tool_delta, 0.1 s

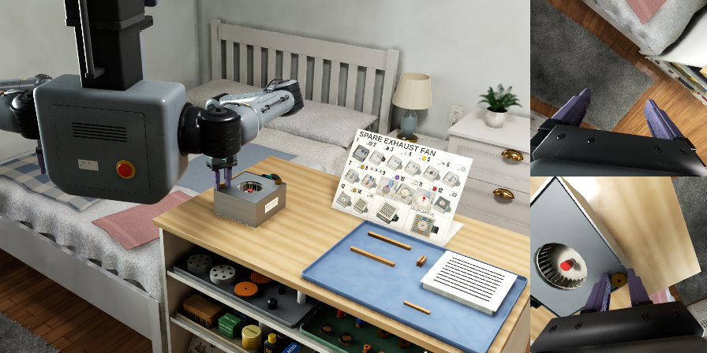R -134 893 1763, 0 100 0, -86 0 -52, 32. L -672 823 1709, 0 100 1, 98 0 -22, 94. Base. Camera 1004, 1 44 90, 100 -2 0

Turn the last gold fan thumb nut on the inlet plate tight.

R500500499500500466500 L500500500 B500500500
